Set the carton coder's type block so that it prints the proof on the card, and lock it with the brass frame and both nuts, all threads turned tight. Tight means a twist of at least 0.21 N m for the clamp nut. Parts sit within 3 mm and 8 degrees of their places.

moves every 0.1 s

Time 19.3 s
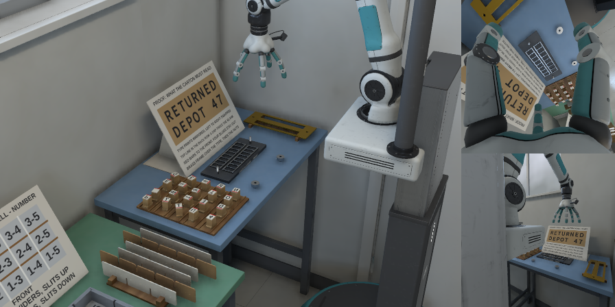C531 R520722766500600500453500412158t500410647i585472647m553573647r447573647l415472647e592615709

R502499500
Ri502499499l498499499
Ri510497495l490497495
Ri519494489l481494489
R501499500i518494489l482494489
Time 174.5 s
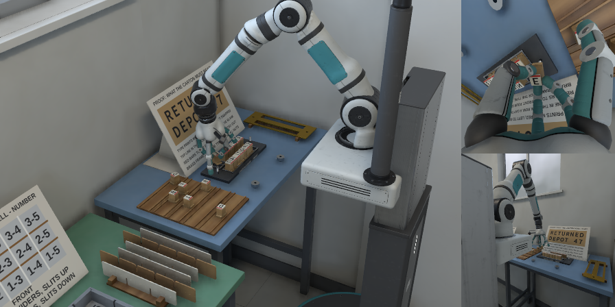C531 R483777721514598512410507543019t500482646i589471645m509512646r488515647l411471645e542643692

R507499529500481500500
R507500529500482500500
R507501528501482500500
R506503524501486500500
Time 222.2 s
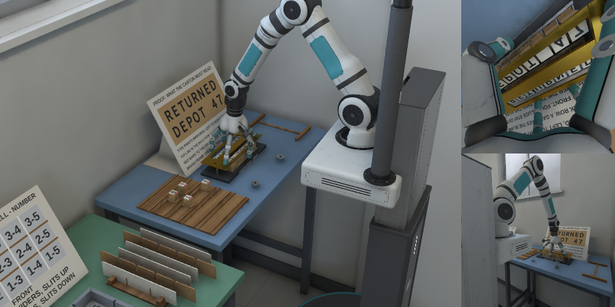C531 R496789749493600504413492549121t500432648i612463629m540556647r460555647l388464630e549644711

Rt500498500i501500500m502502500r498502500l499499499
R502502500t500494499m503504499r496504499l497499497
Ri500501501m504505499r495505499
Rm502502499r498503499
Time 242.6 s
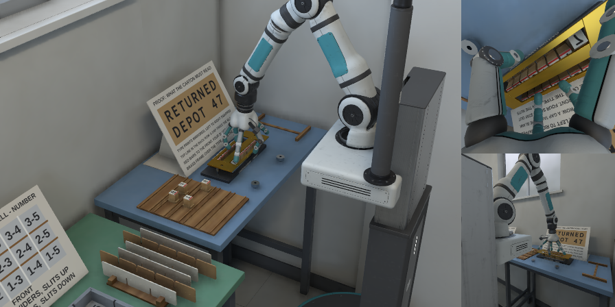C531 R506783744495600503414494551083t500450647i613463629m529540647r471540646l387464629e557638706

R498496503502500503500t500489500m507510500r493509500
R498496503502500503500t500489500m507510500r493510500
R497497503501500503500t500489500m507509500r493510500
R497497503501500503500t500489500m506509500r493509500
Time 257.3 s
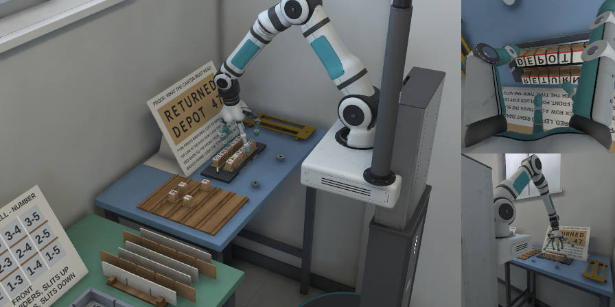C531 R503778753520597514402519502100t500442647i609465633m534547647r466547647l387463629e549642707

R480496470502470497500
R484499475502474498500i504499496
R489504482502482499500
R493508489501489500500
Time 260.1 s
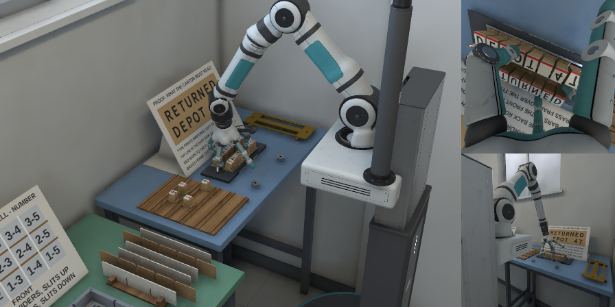C531 R495789741515596525411524462100t500442647i609464632m532547647r466547647l387463629e541646701

R499492501
R500487501m501500500
R501484501m498500500
R501484501m497500500
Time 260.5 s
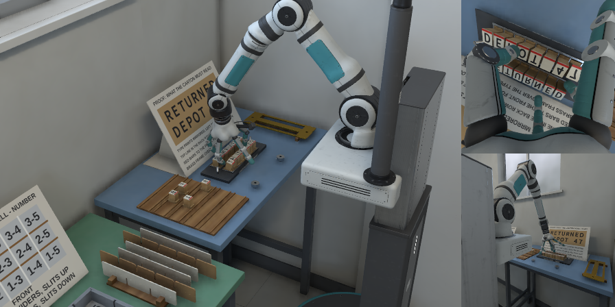C531 R495786741515596526411524462101t500442647i609464632m537547647r466547647l387463629e543644700

R501485500
R501489500
Rm499500500
hold
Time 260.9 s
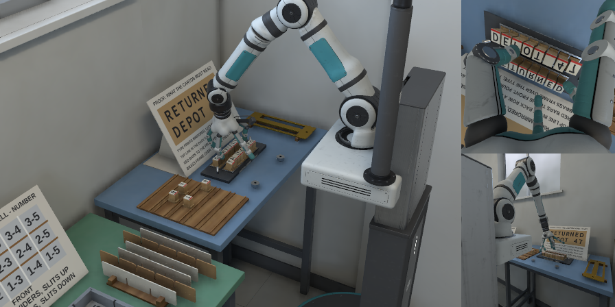C531 R495780741515596526411524462100t500442647i609464632m535547647r466547647l387463629e545642699

hold
hold
R500505500
R500512500
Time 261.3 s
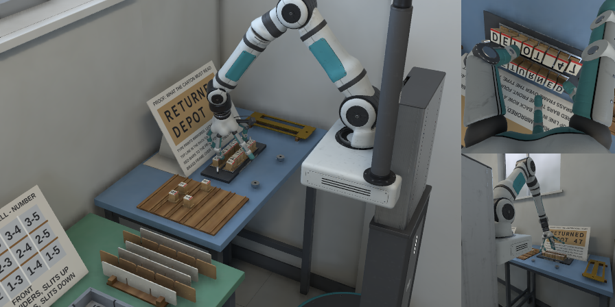C531 R494781741515596526411524462100t500442647i609464632m534547647r466547647l387463629e545643699

R500515500
R501515501
R502512500
R502509500
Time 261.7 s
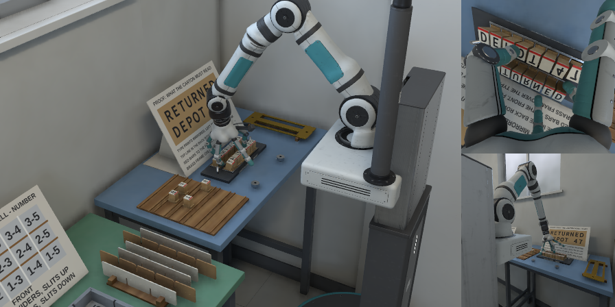C531 R494788741515595526411524462100t500442647i609464632m534547647r466547647l387463629e541646701

R502505499
R503502500
R504501499
R504501499
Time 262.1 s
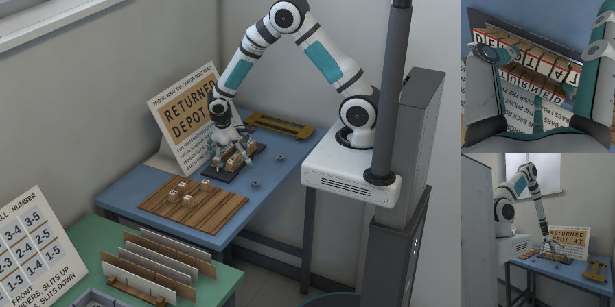C531 R495789740515596525411524462100t500442647i609464632m533547647r466547647l387463629e540647701

R504500499
R504500499m503500500
R504500499
R504500499m505499500
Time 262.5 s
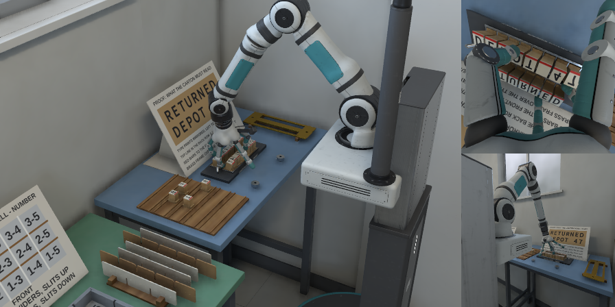C531 R495789740514596525411524462099t500442647i609464632m531548646r466547647l387463629e541646701

hold
hold
R501500501m507498501
R500500501
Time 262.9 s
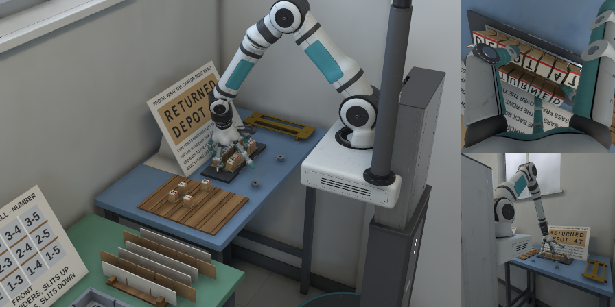C531 R495789740514596526411524462100t500442647i609464632m532548646r466547647l387463629e541646701

R500499501m508497501
R500499501m508498500
hold
hold
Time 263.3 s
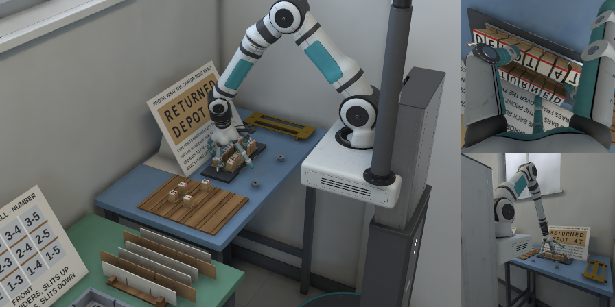C531 R495789740515596525411524462100t500442647i609464632m537545647r466547647l387463629e540646701

hold
R502498501
R503496502m502501500
R503495502m501501500
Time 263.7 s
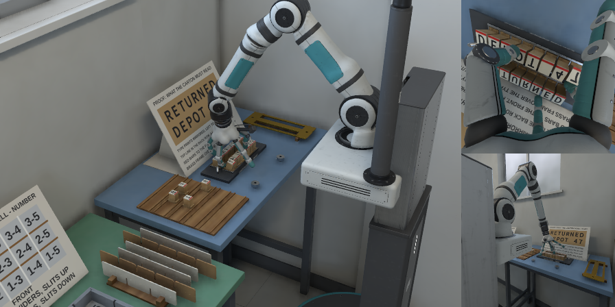C531 R495788741515596526411524462101t500442647i609464632m538546647r466547647l387463629e541646701

R503496502m500501500
R504499501
R504500500m499500500
R503501499m499499500
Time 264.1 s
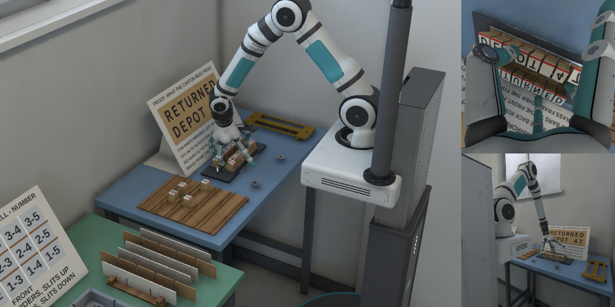C531 R496788741515596526411524462102t500442647i609464632m536548647r466547647l387463629e542645701

R503501499m499498500
R503501500
R502501500
Rm500497500
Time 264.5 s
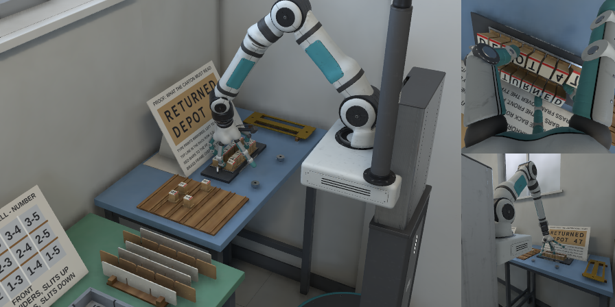C531 R496789741515596526411524462101t500442647i609464632m534549647r466547647l387463629e541646701

hold
R501499501m501496500
R499497502
R498496502
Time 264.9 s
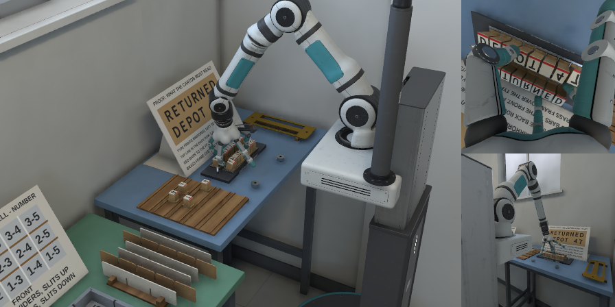C531 R496788741515596525411524462100t500442647i609464632m535546647r466547647l387463629e541646701

R498495502
Rm499501500
R500498501
hold
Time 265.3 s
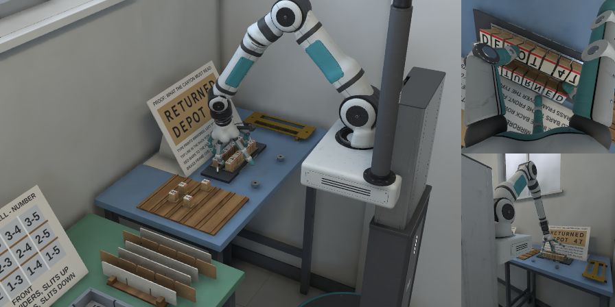C531 R495787741515596526411524462100t500442647i609464632m534546647r466547647l387463629e541646701

Rm500501500
hold
R502495500
R502490500
R502484500
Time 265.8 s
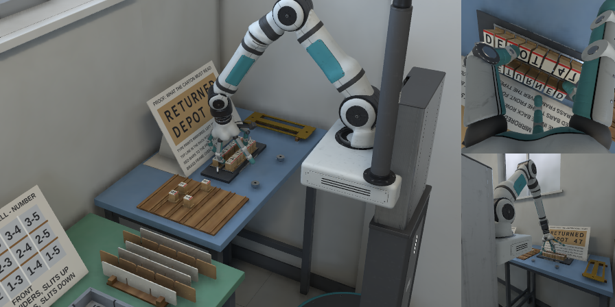C531 R495785741515596526411524462100t500442647i609464632m534546647r466547647l387463629e543644700

R502481501500501500500
R505481506499506501500
R509484513499512501500
R515492521498521501500
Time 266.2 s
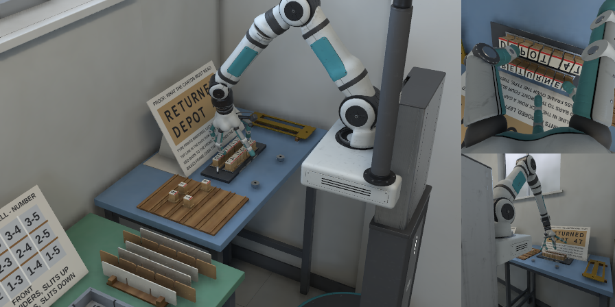C531 R498778745517596523406523473100t500442647i609464632m534546647r466547647l387463629e547641700

R519500529497528502500
R524505535497535504500
R528505538498539504500
R530504541498542504500
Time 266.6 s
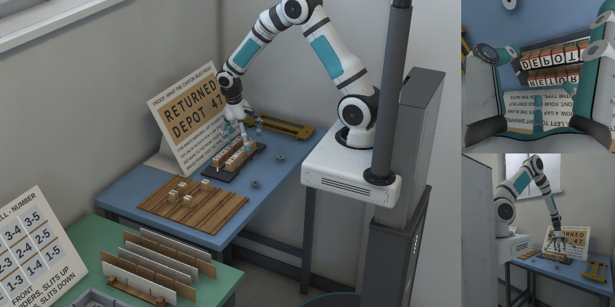C531 R508780760520598508405518525100t500442647i609464632m534546647r466547647l387463629e550643710

R530504542499543505500
R531504542500543505500
R531503541501543505500
R531503540502543505500
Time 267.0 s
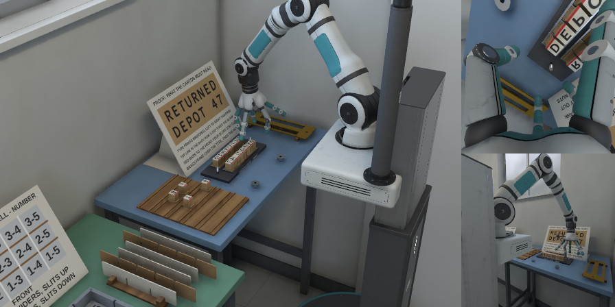C531 R521782778514599496440511579100t500442647i609464632m534546647r466547647l387463629e556647723

R530503541503543505500
R530503541503543504500
R530503540504542504500
R529502538505541503500
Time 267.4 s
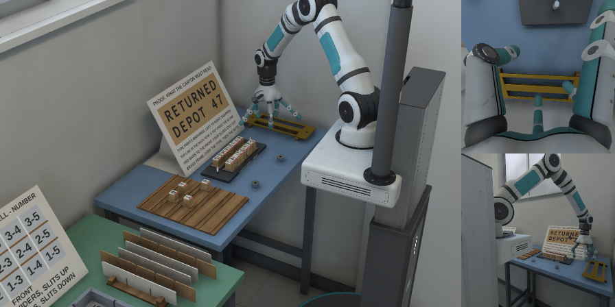C531 R534783796504600495500505600100t500442647i609464632m534546647r466547647l387463629e565650732

R527502535504539502500
R524502531504534501500
R520504526504528501500
R514508518503520501500
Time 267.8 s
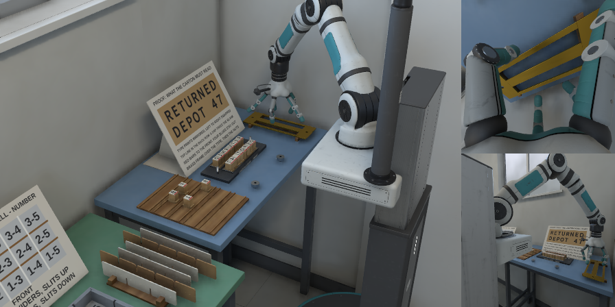C531 R543785809500600499546501589100t500442647i609464632m534546647r466547647l387463629e570653739

R508512510502512500500
R504509504
R501503500501501500500
hold
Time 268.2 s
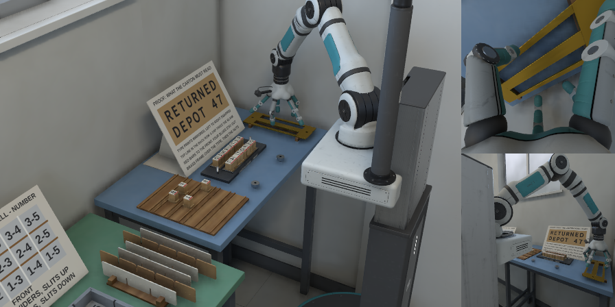C531 R544789811500600500553500585100t500442647i609464632m534546647r466547647l387463629e571656741

hold
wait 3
R500498498
hold
hold
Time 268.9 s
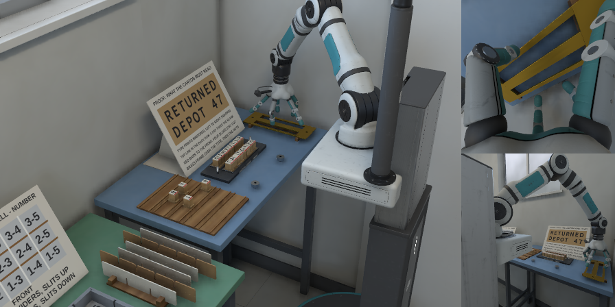C531 R544788811500600500552500585100t500442647i609464632m534546647r466547647l387463629e571656741

hold
Rt500499500i502499497m501502500r499501500l502501501
Rt500491502i496501503m506508502r494508502l508503507
Rt500479502i487504509m512517502r488517502l517506513
Rt500475501i481506512m516522500r484521500l523507515
Rt500479498i484505508m513518498r487518498l520507512
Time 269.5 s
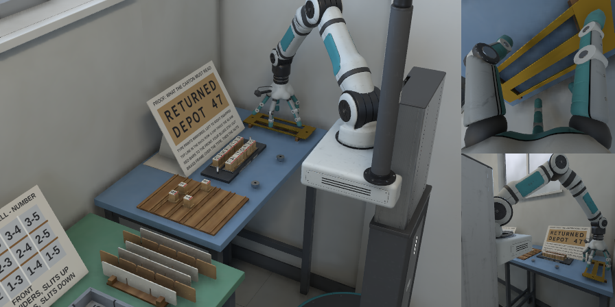C531 R544788811500600500552500585129t500427649i599468641m542558649r458559649l398467638e571656741

Ri491503503l513504506
Rt500493498
hold
Rt500499500
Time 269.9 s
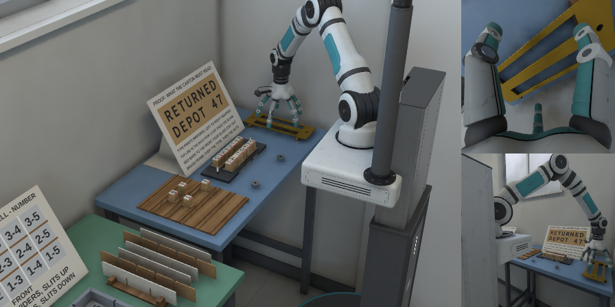C531 R544788811500600500552500585158t500409646i585472647m552572647r448572647l415472646e571656741

R501502499t500507500i497501500m498497500r501498500l504501500
R501506498t500506500i495502500m497496500r502496500l505502500
R501510498501499500500t500505500
R501513499t500500501i499501500m499499500r501499500l502501500
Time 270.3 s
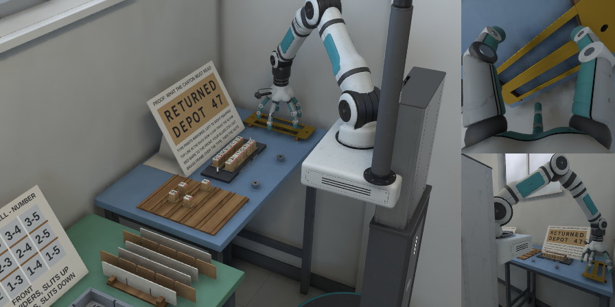C531 R544790810500600500552500585155t500415647i581474647m550569647r449569647l419474647e570657742

R501513499t500504502i493502502m496494502r504495502l507502502
R501511499t500500499i499500500m500501500r500501500l501500500
R500508500t500502500i495502501m497496501r503497501l505502501
R500505499t500498499i502499499m501502499r498502499l499500499
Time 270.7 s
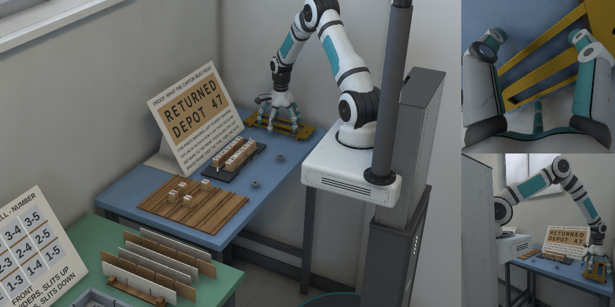C531 R544796811500600501552499586150t500417647i577475648m548566648r451567648l423475647e569660744

R501503498t500502500i498500499m499498499r501499499l502501499
Rt500504500i498501499r502496499l503501499
Rt500505499i497501499m498498499r504494499
Rt500504500i496502500m498497500r502498499l505501500
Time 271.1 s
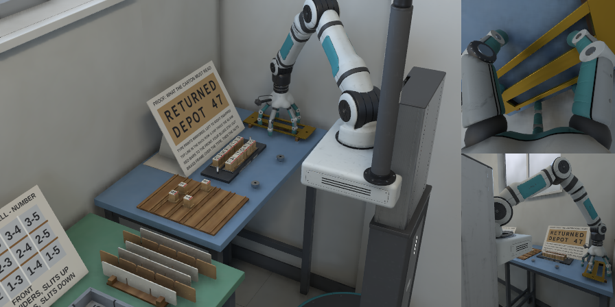C531 R544797810500600501552499586144t500419647i575476647m547564647r453564647l426476647e569660744

Rt500503500i495501500m498497500r502497500l505502500
Rt500503500i495502500m497496500r503497500l505502500
Rt500503500i495501500r503496500l505502500
R500499500t500503500i495502500m497496500r502497500l505502500
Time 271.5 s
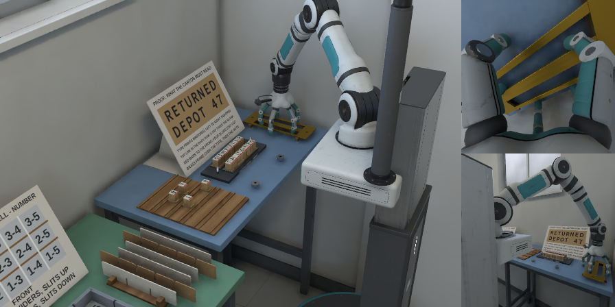C531 R544797810500600501552499586132t500425647i569477647m543560647r457559647l432477646e569660744

Rt500503500i495502500m497496500r502496500l506502500
Rt500504500i495502500m497496500r503496500l506503500
Rt500504500i495502500m497496500l506503500
Rt500504500i495502500m497496500r503496500l506503501
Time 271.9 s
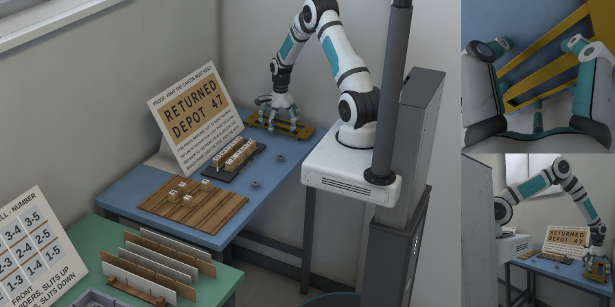C531 R544797810500600501552499586122t500429647i564478646m540555647r460555647l437478646e569661744

Rt500504500i495502500m497496500r503496500l506503501
Rt500504500i495503500m500499500r503496500
Rt500504500i495503500m501500500r500501500
Rt500504500i495503500r499501500l504504500
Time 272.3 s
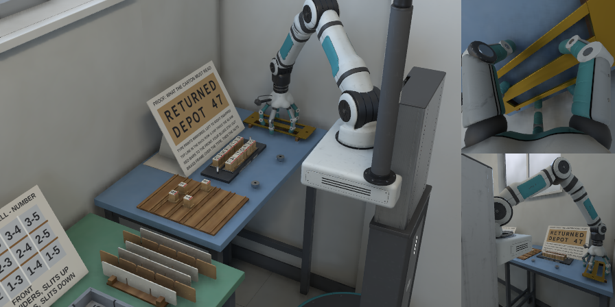C531 R544797810500600501552499586118t500434647i561478646m539555647r461554647l439478647e569661744

Rt500504500i495503500
Rt500503500i495503500
Rt500503500i495504500l504504500
hold
Rt500502500i495504500l504504500
Rl504504500
Rt500501500
Rt500501500i495504500l504504500
Rt500503500
Rt500504500l504504500
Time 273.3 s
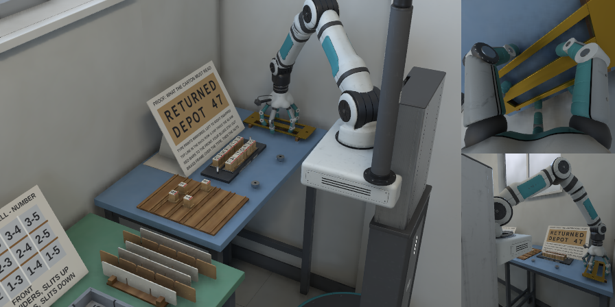C531 R544797810500600501552499586114t500441647i555480646m540555647r461555647l443479647e569660744

Rt500504500
Rt500499500i496504500l504504500
Ri496504500
Ri496504500l504504500
hold
Ri496504500
Ri500502500
hold
Rl504504500
Ri500503500
hold
Ri500503500
Rl500503500
Rt500504500i494505500m496494501r504494501l506505500
Rt500509499i488507499m492488500r508488500l512507499
Rt500511499i484508498m489485500r510485500l516508498
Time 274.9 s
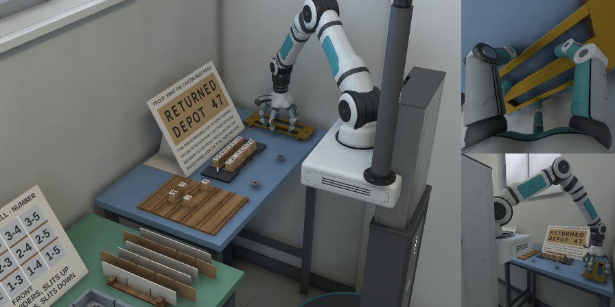C531 R544797810500600501552499586111t500442647i553480647m539554647r462554647l447479647e569660744

Ri487508498m491486499l513508498
Rt500511499i492508499m492485500l507508499
Ri497508499r507486499l503508499
Rm494485499r507485499l503509499
R501498500i497509499
R501493501
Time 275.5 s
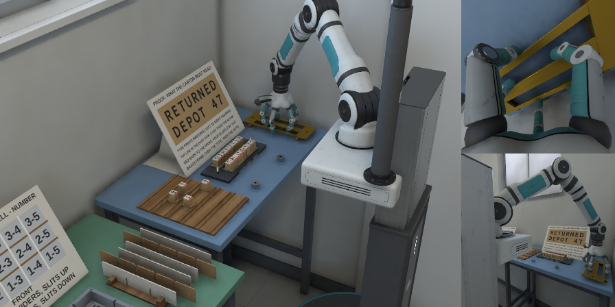C531 R544797810500600501552499586109t500443647i546480646m537554647r464553647l453480646e569660744

R502487501499501500500i497510499r506485499l503510499
R503480501499500500500m495484499l503510499
R504475499500497500500
R507470495501492500500i497510499r505484499l503510499
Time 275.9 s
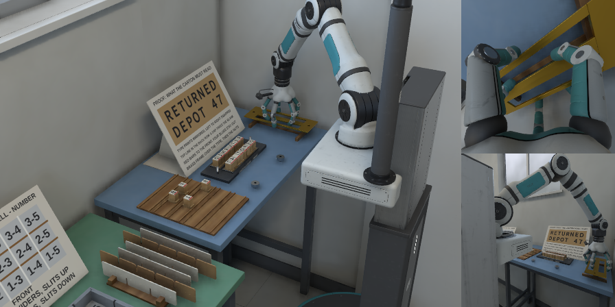C531 R545791811500600500551500586109t500443647i547481646m537554647r464554647l453480646e571657742

R509470490500487500500
R504476484500484500500
R496483479500483500500i497511499m496483499r504483499l502511499
R488488475500482500500
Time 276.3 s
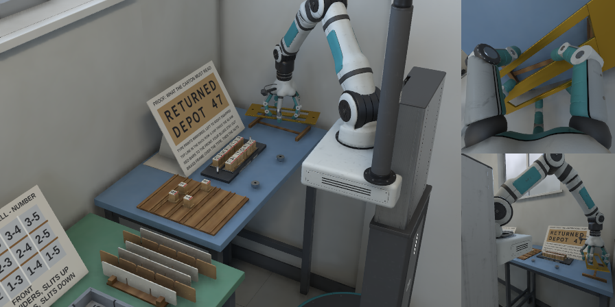C531 R546781804500600501527499596110t500444647i547481646m537555647r463554647l453481646e573649735

R483491473500482500500
R480493471500483500500
R478494471499483500500
R477495472499482500500i498512499m497482500r503482500l502512499
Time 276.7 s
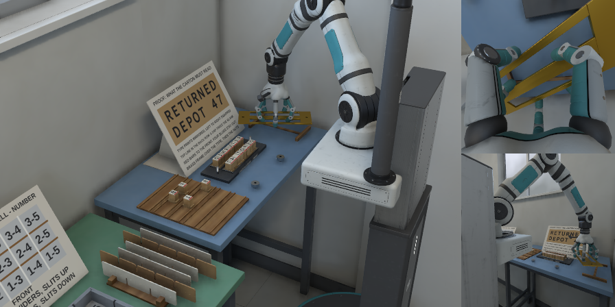C531 R537780791500600500500500600110t500444647i547481646m537555647r463555647l453481646e570644728

R476495474500482500500
R476496475500482501500
R477497475500482501500
R477497476500483500500
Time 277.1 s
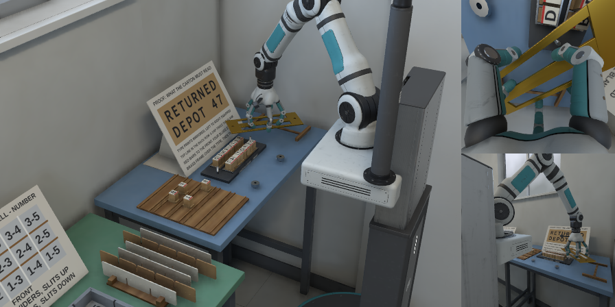C531 R526780781500600501473499596110t500444647i547482646m538555647r463555647l453482646e565642723

R476497476500483500500
R475497476499482500500
R475498476499482500500t500508499i497512499m497481499r503481499l502512499
R475498476500482501500
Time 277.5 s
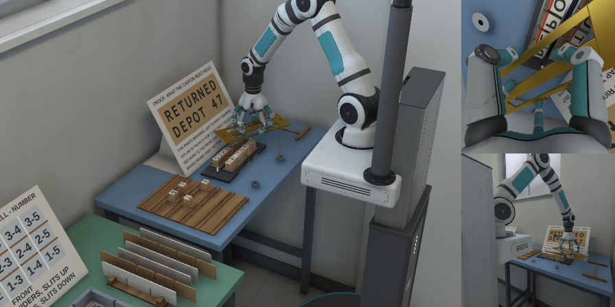C531 R516780772500600500451500587110t500444647i547482646m538555647r463555647l453482646e560642719

R475498476500482501500
R475497476500483500500
R475497476500483500500
R476497476499482501500
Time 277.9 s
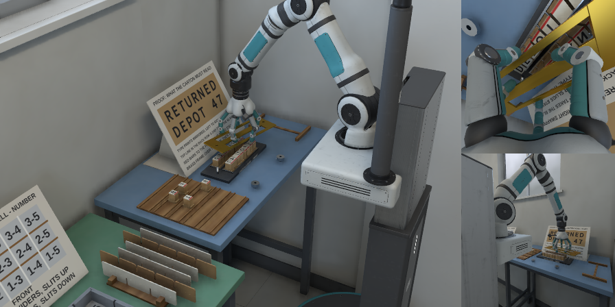C531 R503780760500600501427500569110t500444647i547482646m538555647r463555647l452482646e555642714

R477497477499483501500m498480499
R480498480500485500500
R483500483500487500500
R490504489500492501500
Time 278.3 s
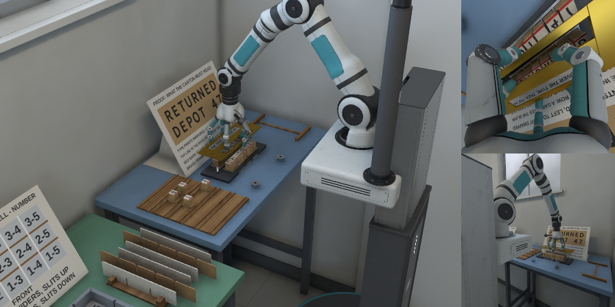C531 R495781752500600500414500551110t500444647i547482646m538555647r463555647l453482646e551643710

R496506494500496501500
R500503498
hold
Rr502481499
hold
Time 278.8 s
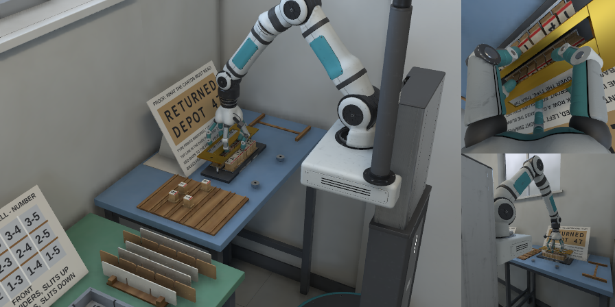C531 R494783751500600500413499550110t500444647i547482646m538555647r463555647l453482646e549644711

hold
hold
hold
R502497501
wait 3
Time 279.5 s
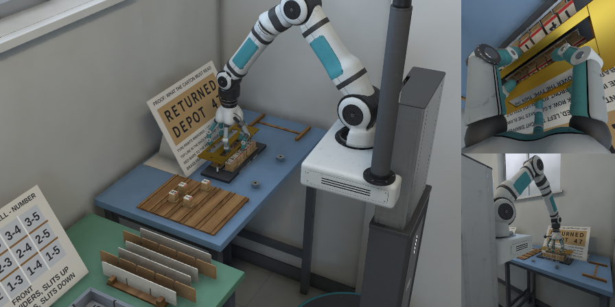C531 R494783751500600500413499550110t500444647i547482646m538555647r463555647l453482646e549644711

R501499500499500498500
R500502499497499496500
R499504499497499495500
R500504500497500495500
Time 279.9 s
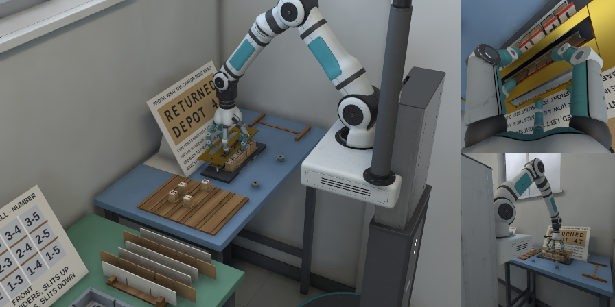C531 R494785751505600497413505549110t500444647i547482646m538555647r463555647l453482646e547647712

R501503501497500495500
R501502501498500496500
R500501500499500498500
R501503499t500506499i497505499m495488500r505488500l503504499
